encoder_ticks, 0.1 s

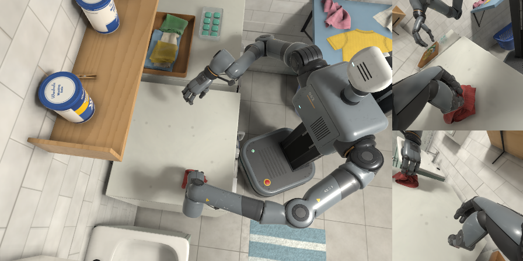R joints -1 51 5 137 44 -76 22, 511 -294 1005, 18 3 -98, 96 20 18, 40, tips 17 19 123, 26 75 124, 6 75 124, -15 75 121. L joints 79 35 -75 59 128 -75 -82, 624 49 907, 0 -3 -100, 39 92 -3, 7, tips 17 -37 123, 25 -59 124, 6 -60 124, -14 -60 121. Torso joints 638. Base. Camera 692 213 2095, -11 -31 -94, -94 34 0
2037,2626,2103,3608,2544,1182,2304,40,17,19,123,26,75,124,6,75,124,-15,75,121,2952,2451,1191,2717,3499,1197,1112,7,17,-37,123,25,-59,124,6,-60,124,-14,-60,121,638,0,0,2048

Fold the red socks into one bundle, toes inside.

2037,2626,2103,3608,2544,1182,2304,40,17,18,124,26,75,124,6,75,124,-15,75,121,2954,2455,1184,2731,3491,1205,1121,19,17,-31,124,25,-62,125,6,-63,125,-14,-63,121,638,0,0,2048
